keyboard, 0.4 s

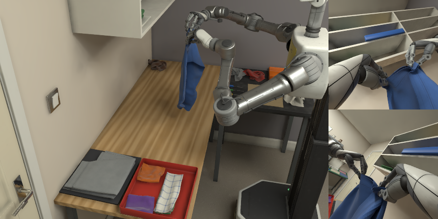R 145 605 1819, -52 65 -56, -44 -76 -47, 0, tips 17 42 134, 27 56 136, 2 53 135, -11 44 128. L 139 615 1677, -57 54 62, 54 82 -22, 0, tips 18 -46 135, 27 -56 136, 8 -53 134, -11 -51 132. Base. Camera 1195, 0 53 85, 100 0 0

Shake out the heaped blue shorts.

R> a1 f1 q1 L> r25 s4 k7 e2 j5
